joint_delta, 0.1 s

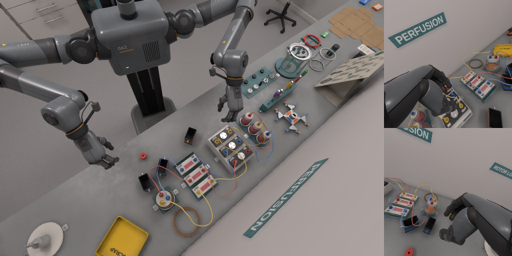R joints 30 104 -21 137 82 -52 63, 513 -233 1105, 1 25 -97, 100 0 1, 32, tips 17 23 123, 26 71 125, 6 72 125, -13 40 67. L joints 55 108 -49 139 81 -48 65, 509 233 1100, 0 -25 -97, -100 -1 0, 32, tips 17 -23 124, 26 -72 124, 6 -71 124, -13 -41 66. Torso joints 662. Base. Camera 778 -64 1780, -35 20 -92, 38 92 6

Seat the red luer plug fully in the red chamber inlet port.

R500500500500499500500501t500501500i500500500m500500500r500500499 L500501500500502500499499t500500500i500500500m500501500r500500500 B500500500
